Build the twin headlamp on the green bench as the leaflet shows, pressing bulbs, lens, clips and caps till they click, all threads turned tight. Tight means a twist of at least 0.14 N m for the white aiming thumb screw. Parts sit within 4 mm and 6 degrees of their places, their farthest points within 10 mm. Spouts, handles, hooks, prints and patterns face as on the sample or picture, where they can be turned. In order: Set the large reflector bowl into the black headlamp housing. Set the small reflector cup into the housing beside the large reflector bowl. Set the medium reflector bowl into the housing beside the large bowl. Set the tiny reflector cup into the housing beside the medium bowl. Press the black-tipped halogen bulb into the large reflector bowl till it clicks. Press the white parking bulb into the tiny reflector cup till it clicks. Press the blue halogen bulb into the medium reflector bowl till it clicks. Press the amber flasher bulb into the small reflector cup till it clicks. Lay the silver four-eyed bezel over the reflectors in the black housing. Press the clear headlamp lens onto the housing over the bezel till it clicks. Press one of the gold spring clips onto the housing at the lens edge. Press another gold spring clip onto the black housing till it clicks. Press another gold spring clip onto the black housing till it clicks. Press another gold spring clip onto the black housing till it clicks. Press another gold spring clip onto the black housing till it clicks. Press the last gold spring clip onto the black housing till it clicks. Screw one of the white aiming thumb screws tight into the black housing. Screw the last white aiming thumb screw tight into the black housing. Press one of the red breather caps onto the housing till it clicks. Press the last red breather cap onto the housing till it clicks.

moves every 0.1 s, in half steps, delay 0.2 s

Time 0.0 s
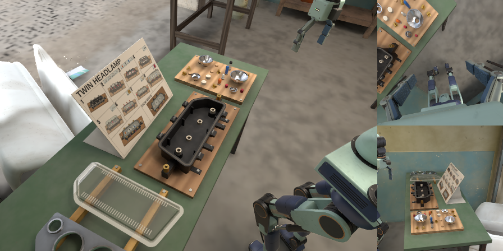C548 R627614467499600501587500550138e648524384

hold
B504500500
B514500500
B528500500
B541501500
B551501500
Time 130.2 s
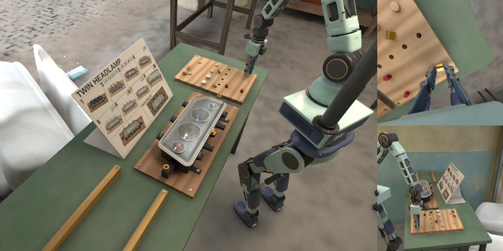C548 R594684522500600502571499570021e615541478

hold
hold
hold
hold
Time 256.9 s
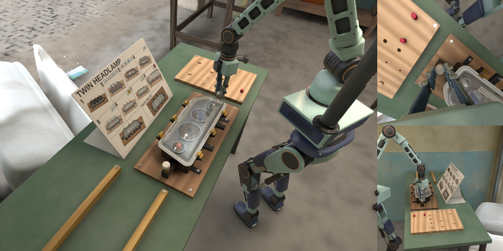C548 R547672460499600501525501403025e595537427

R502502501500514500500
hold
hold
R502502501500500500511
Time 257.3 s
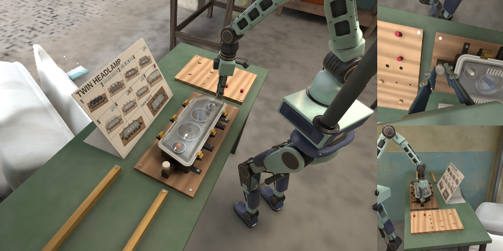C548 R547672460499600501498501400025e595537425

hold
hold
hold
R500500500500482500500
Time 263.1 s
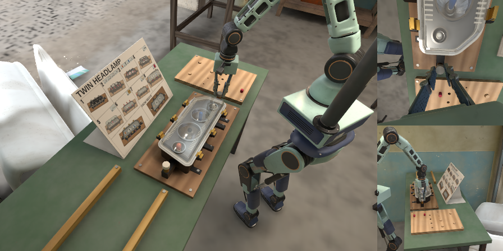C548 R547672460500600501407499536025e605537461

R500502500499536502500
R500502500501536503500
R500502500501540503500
R502502501501566503500
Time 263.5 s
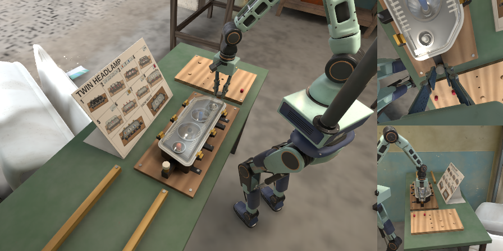C548 R547672460500600501419499558025e604536459

R502502501501594503500
R502502501501608503500
R502502501502608501500
R502502501502610501500
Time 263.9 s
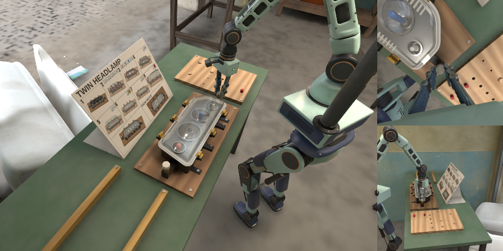C548 R547672460499600500462499593025e603535454

R502502501502610501500
R502502501502610501500
R502502501502606501500
R502502501500580500500
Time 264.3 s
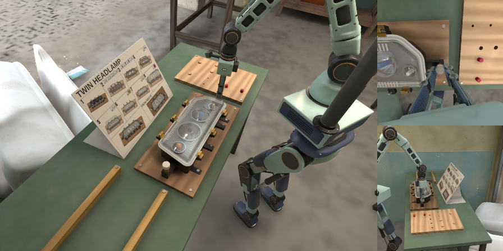C548 R547672460499600500542500591025e601534447

R502502501500552500500
R502502501500538500500
R502502501500536500500
R502502501500536500500
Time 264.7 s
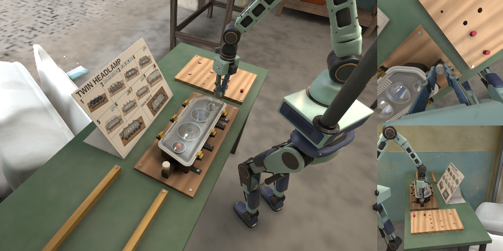C548 R547672460499600501583501556025e600534444

R502502501500542500500
R502502501500566500500
R502502501500594500500
R502502501500606500500
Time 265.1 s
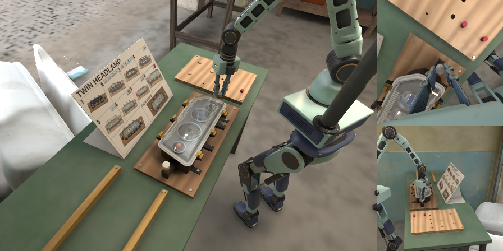C548 R547672460499600501596501527025e599534440

R502502501500610500500
R502502501502612501500
R502502501502610501500
R502502501501608503500
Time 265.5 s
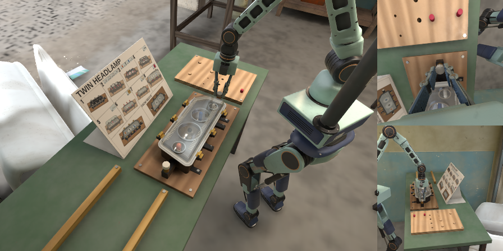C548 R547673460499600501587501450025e597535434

R504502501501608503500
R502502501502594501500
R502502501502576501500
R502502501502542501500
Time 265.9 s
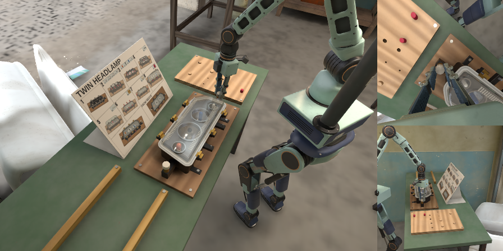C548 R547673460499600500525501403025e595537427

R502502501501514498500
hold
hold
R502502501500498500511
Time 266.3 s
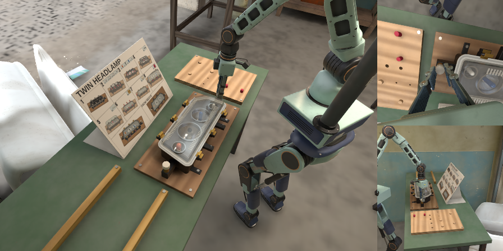C548 R547673460499600500498500400025e595537426

hold
hold
hold
hold
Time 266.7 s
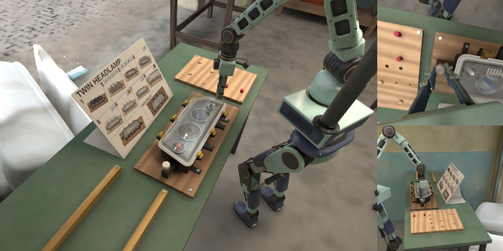C548 R547673460498600500498500400025e595537426

hold
hold
R500500500
R500500500503496499500
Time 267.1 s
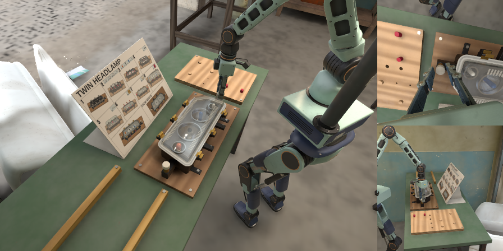C548 R547673460499600500498500400036e595537426

R500500500503470499500
R498500499500440500500
R499500502498414499500
R500500500500398500500
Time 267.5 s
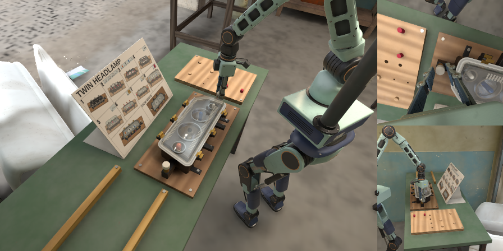C548 R547673460499600501521501402036e595537427

R500500500500392500500
R500500500500390500500
R500498500500390500500
R500500500501390498500
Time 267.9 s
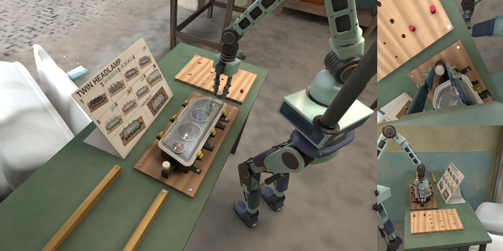C548 R547673460499600501589502455036e598535435

R500500500501390498500
R500500500501390498500
R500500500500390500500
R500500500498390499500e507500526
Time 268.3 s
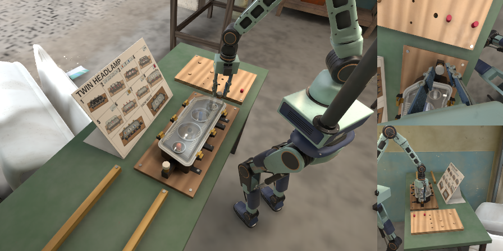C548 R547673460499600502594500535036e600534441

R500500500499390497500
R501500498501390498500
R500500500500390500500
R500500500500390500500
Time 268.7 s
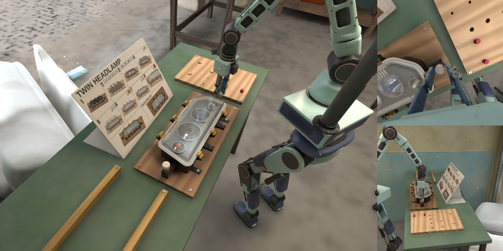C548 R547673460499600501538499593036e601534447

R500500500500390500500
R500500500500390500500
R500500500501392498500
R500500500501390498500
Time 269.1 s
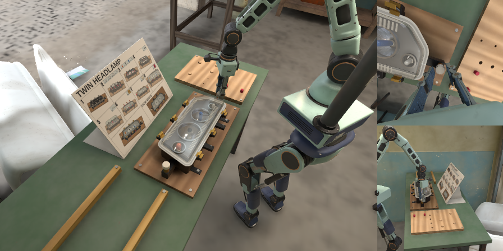C548 R547673460499600501467499595036e603535453

R498500499500388500500
R500500500500390500500
R500500500501390498500
R500500500501388498500
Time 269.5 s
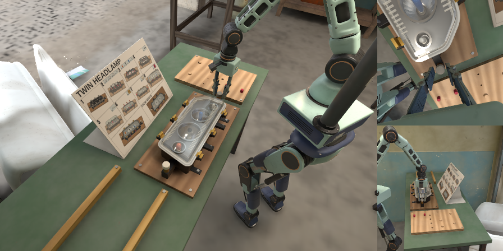C548 R547673460499600501409498541036e605536461

R500500500500390500500
R500500500500392500500
R500500500500390500500
R498500499500392500500
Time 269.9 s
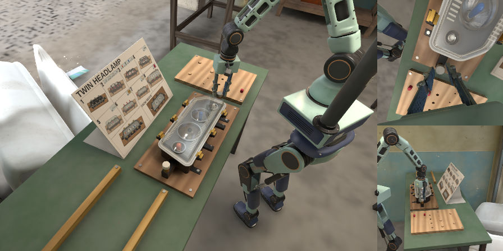C548 R547673460499600501408499460036e607539468

R500502500501406498500
R500500500501426498500
R500500500500456500500
hold
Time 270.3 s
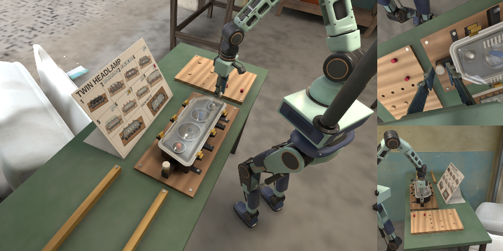C548 R547673460499600501455501411036e609542476

hold
R498500499500502500475
hold
R500500500500500500500
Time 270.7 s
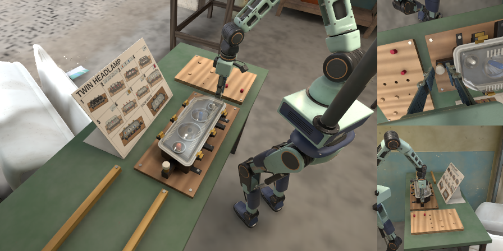C548 R547673460499600501461501408034e609542477

hold
hold
hold
hold
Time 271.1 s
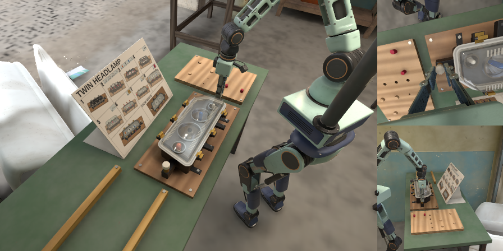C548 R547673460499600501461501408025e609542477

hold
R500500500500530500500
R500500500500562500500
R500500500499588502500
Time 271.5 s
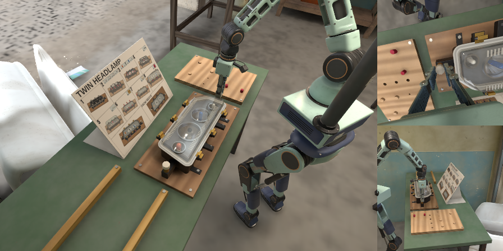C548 R547673460499600501454501411025e609542476

R501500498499602502500
R501500498499608502500
R501500498499610502500
R501500498499612502500
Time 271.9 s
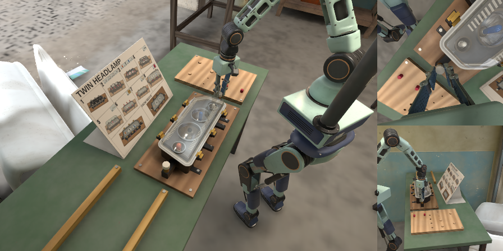C548 R547673460500600501403500474025e607539468

R500500500499606502500
R500500500499578502500
R500500500499552502500
R501500498501538503500
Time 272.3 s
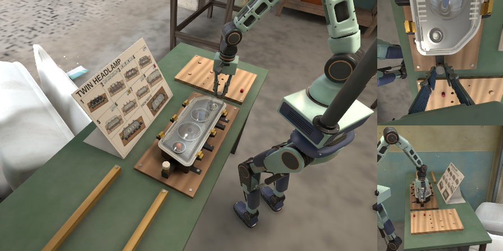C548 R547673460500600501407500536025e605537462

R501500498501536503500
R500500500501536503500
R500500500501540503500
R500502500501566503500
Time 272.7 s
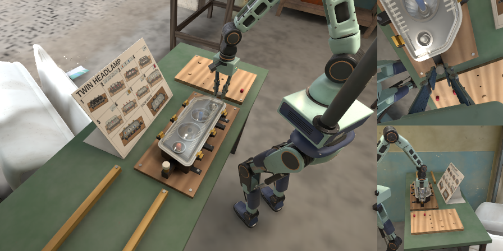C548 R547673460500600501421500561025e604536459

R500502500501594503500
R500502500501608503500
R500502500501606503500
R500500500500492500500
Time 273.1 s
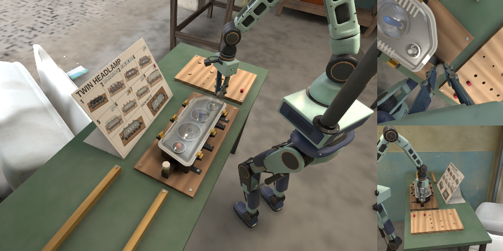C548 R547673460500600501479499598025e603535454

hold
hold
hold
hold
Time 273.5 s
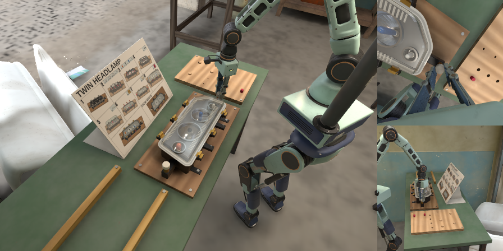C548 R547673460500600501468499595025e603535454

R496500499498512499500
R496500499498528499500
R496500499500534500500
R496500499500532500500
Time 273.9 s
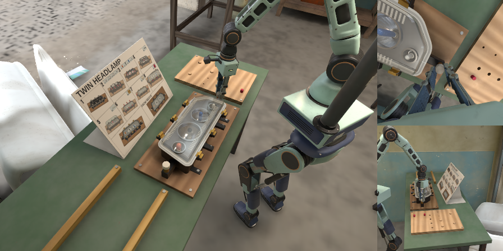C548 R547673460500600501480499598025e603535454

R496500499498520499500
hold
hold
R500500500500500500500
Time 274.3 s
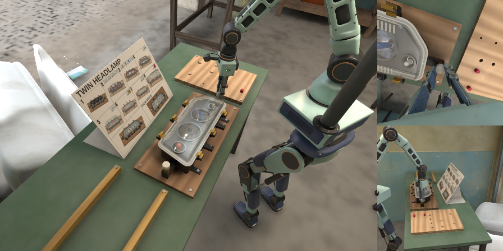C548 R547673460500600501491499600025e602535452

hold
hold
hold
R500500500500500500510
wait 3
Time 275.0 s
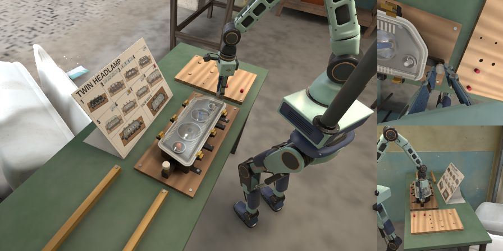C548 R547673460500600501491499600031e602535452

hold
hold
R498480499499502502500
R501462503
R515460512
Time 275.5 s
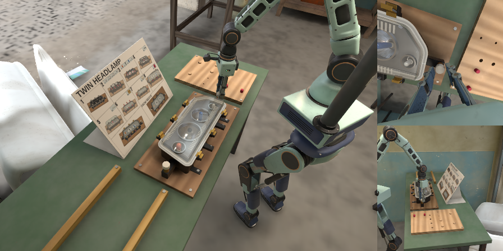C548 R547671460500600500492500600035e603534452

R530472524
R548488539
R567502550500500500496
R573516557
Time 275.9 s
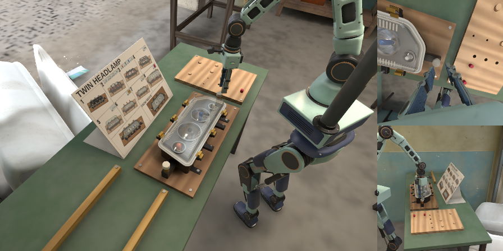C548 R553665465499600500492500600035e611530452

R573524557500502500500
R572532554
R570536553
R560538546502500501500
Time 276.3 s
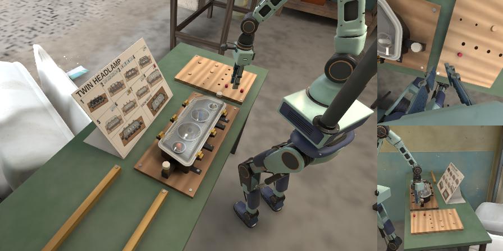C548 R569670477499600500493500600031e617529456

R546538536
R528534523
R511526510
R502514501
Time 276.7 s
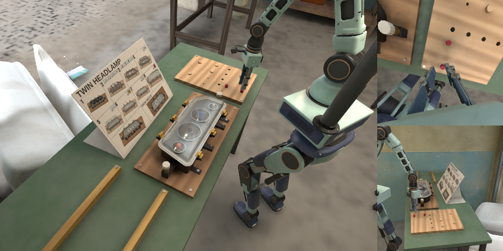C548 R579678486498600501493499600031e617532463

hold
hold
hold
hold
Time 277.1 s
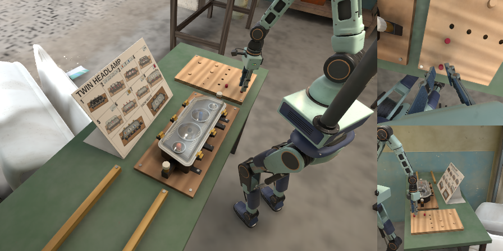C548 R579680486499600501493499600031e616532464

R501512503501500498500
R503526503
R501530503501500498500
R500524500
R500514500
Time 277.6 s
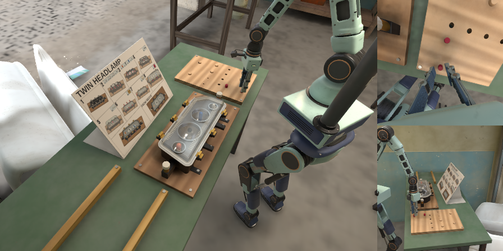C548 R580684486500600501493499600031e612535466

R500506500
hold
hold
R500500500500500500469
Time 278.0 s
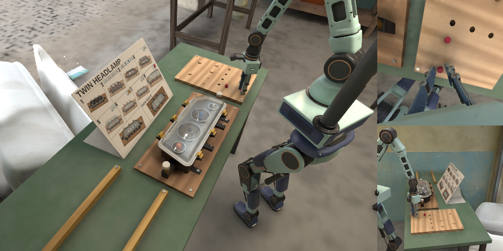C548 R580686486500600502493498600031e611536467

hold
hold
hold
hold
hold
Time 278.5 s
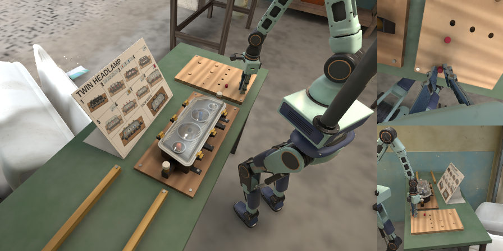C548 R580686486500600502493498600015e611536467

hold
hold
hold
hold
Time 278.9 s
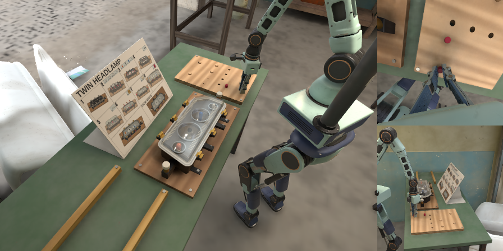C548 R580686486500600502493498600014e611536467

R496478492
R491454479
R481442454
R469444429
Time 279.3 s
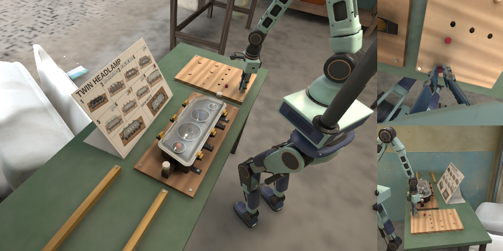C548 R579681484500600502493498600014e614533463

R460450413498502499500
R458458406
R456464405498502499500
R455468402
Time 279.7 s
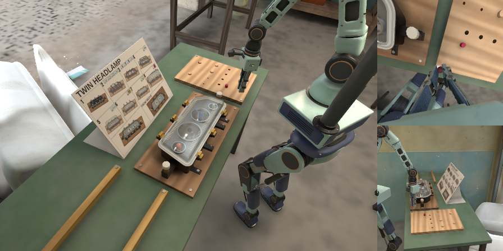C548 R571670467500600502494498600014e618527450

R454474400
R453476402
R455482402497502501500
R456486401
